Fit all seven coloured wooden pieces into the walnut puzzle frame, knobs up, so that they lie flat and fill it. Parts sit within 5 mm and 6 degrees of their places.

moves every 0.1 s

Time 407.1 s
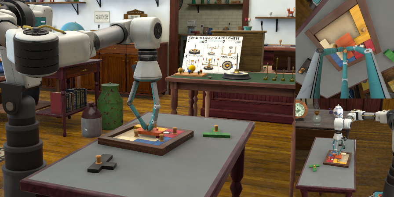C511 R499578553501600500600499500006t500491699i509505699m492505699e434516489

R499499501t500512496i480490491m518490492
hold
Rt500513495i479490491m520489491
Ri480490491
Rm519490491
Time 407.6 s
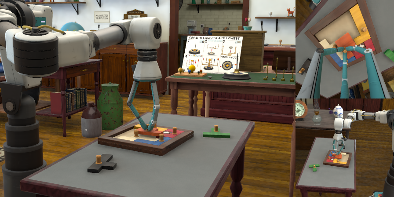C511 R499578553502600500600498499006t500492699i509505699m492505699e433517489

Rt500512496m519490492
hold
Rt500513495i479490490m520489491
hold
Ri480490491m519490491
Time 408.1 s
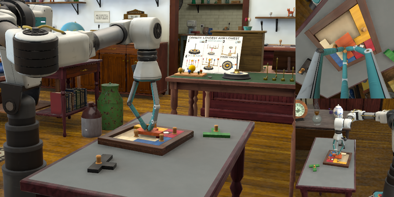C511 R499578553502600500600498499006t500492699i509505699m492505699e433516489

hold
Ri479489490m521489490
hold
R500500502501504500500
R499501501502507500500
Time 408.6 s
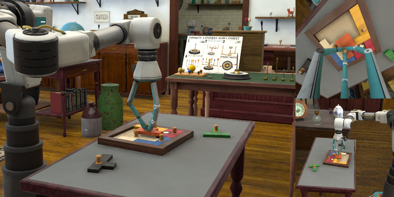C511 R499578553502600500600498499006t500492699i509505699m492505699e433517489

R499502501502508500500
R499503501t500514495i478489490
R499503501
R500504501
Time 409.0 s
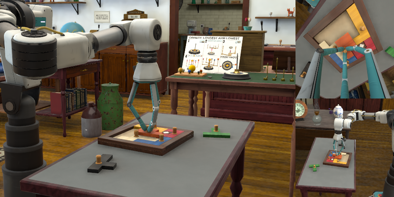C511 R499579553502600502600499492006t500492699i509505699m492505699e433518489

R500505499
R501505498
R501504498
R501503499t500513496m520489491
